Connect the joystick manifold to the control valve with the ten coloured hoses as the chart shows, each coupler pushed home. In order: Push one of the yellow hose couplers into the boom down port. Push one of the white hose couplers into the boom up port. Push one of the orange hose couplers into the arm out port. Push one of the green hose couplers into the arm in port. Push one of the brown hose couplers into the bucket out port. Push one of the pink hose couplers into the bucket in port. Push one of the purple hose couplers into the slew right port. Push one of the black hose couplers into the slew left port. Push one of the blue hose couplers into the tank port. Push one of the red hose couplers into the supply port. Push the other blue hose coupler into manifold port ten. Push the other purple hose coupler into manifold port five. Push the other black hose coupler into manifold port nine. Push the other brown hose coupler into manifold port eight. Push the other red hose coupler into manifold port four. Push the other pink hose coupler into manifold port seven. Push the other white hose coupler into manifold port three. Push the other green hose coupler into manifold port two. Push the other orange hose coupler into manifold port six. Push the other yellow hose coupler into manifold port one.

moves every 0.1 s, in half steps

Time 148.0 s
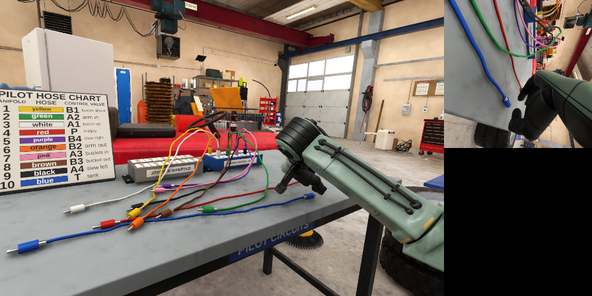C510 R565557403572564526470496595011t522535628i523578631m507553590r487549580e596547307

R495534498501496493500
R497524499
R500516500
R500512500
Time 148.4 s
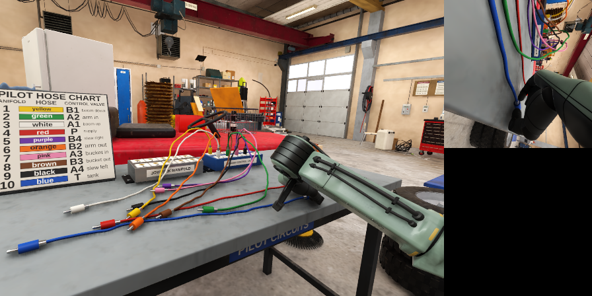C510 R564563403574561527468496595011t522535628i523578631m507553590r487549580e598546306

hold
hold
Rt501501501i500498500
Rt501504501i501495500
hold
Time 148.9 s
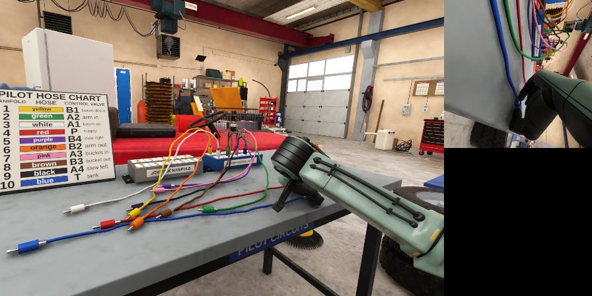C510 R564563403574562527468496595010t521536629i523577631m507553590r487549580e598546306

Rt501504500i501494500
Ri501494500
hold
Rt501502500i501494499
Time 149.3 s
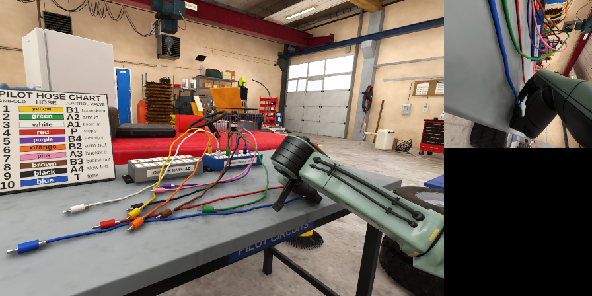C510 R564563403574562528468496595004t522539629i524573631m507553590r487549580e598546306

Rt500498500i500498499
Rt501506496i502491495m500500498r500500498
Rt502514492i503484490m501500496r500500496
Rt503520489i504479487
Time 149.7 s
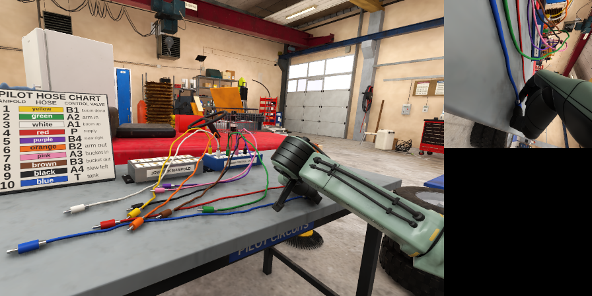C510 R564563403574562527468496595002t522541627i524571630m508553588r487549578e598546306

Rt502518491i504480489m500500496r500500496
Rt502519490i504479488m500500496r500500497
Rm500500496r500500497
Rt503520490i504478487m500500496r500501497
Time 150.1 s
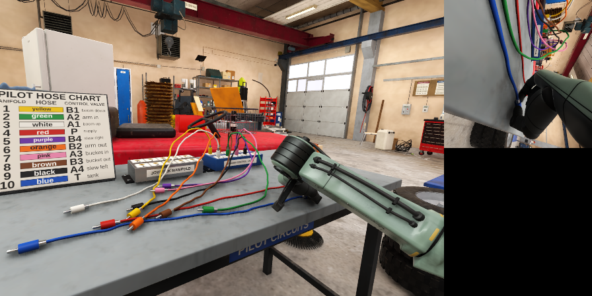C510 R564562403574562528468496595002t522541627i525571631m508553582r487549573e598546306

Rm500500496r500501497
hold
Rm500500497r500501497
hold
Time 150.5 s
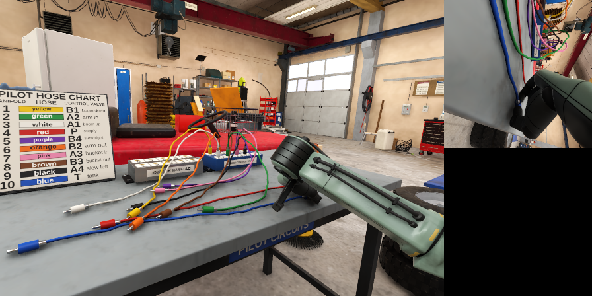C510 R564563403574562528468496595002t522541628i524570631m508553578r487550570e598546306

Rm500501498r500501498
hold
hold
hold
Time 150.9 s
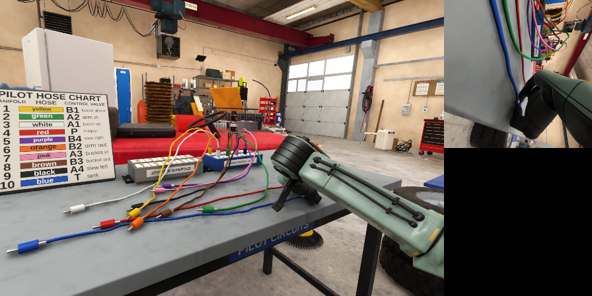C510 R564563403574562528468496595002t522541628i524570631m508554576r486551568e598546306

hold
hold
R502498499
R503488501
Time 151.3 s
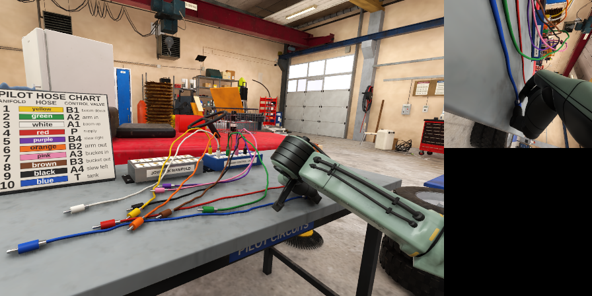C510 R564562403574562527468496595002t523541628i524570631m508554576r486551568e598546306

R501468513498502505500t502519490i504480487m500500499r500501499
R498450527497502514500t501515492i503484490m500501498r500501498
R494440552495504528500t500511495i502488493m500501498
R493438577493508540500t501512495i499487492
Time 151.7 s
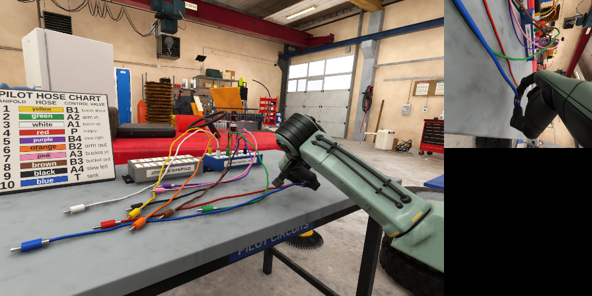C510 R564553409566571524470495595001t521542627i531569631m508555575r486552567e591547311

R494444589493508546500t503513494i497485490
R493452592494508548500t504516492i502482489m500500501r500500501
R492456594493508551500t503519490i504481488
R489460602493508555500t503521488i504479486
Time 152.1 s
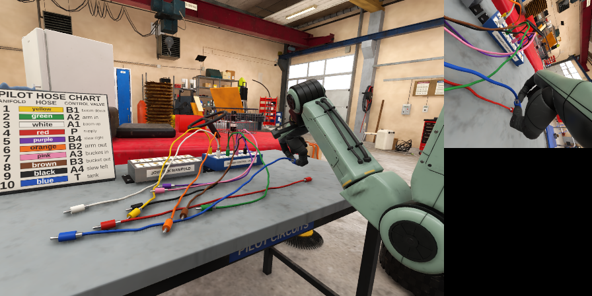C510 R561543429537592515479492598002t522541628i525570631m508555575r486552567e579546332

R486468610492510558500
R484476615491510560500
R481482619491510560500i503479486
R481484619491510562500
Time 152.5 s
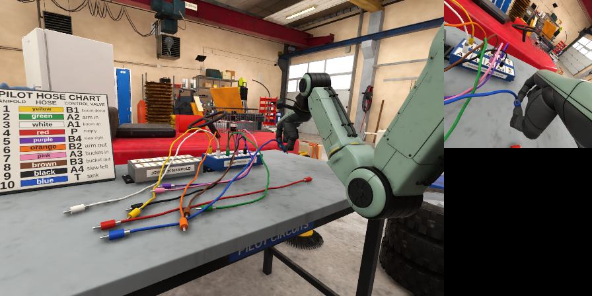C510 R555537455494600506490493599002t522541628i526570631m508555575r486552567e578538357

R479488615493510561500
R478492611494512559500
R473494607494510552500
R465496602494508544500
